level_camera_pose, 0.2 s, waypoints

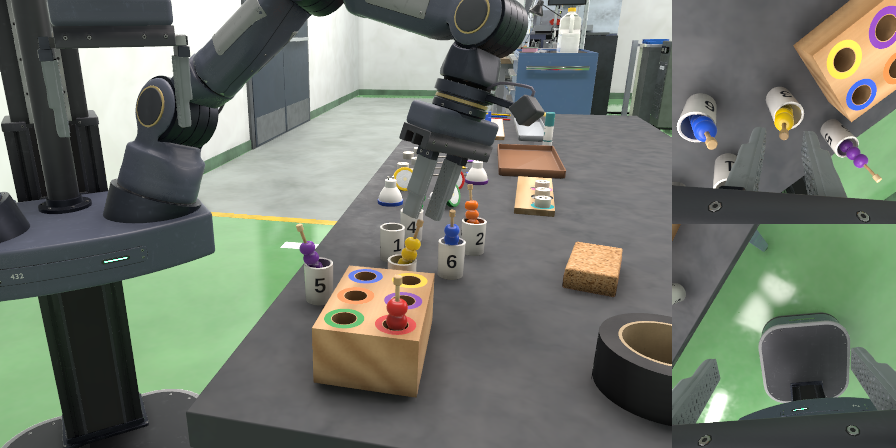R -223 87 590, 0 100 0, -90 0 -44, 110. L 106 208 650, -29 95 -6, -78 -28 -56, 30. Camera 324, 0 33 94, 100 1 0
R444522398500600500410500456110 L526552413471595494422472444030

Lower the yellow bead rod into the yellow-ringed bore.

L526555412
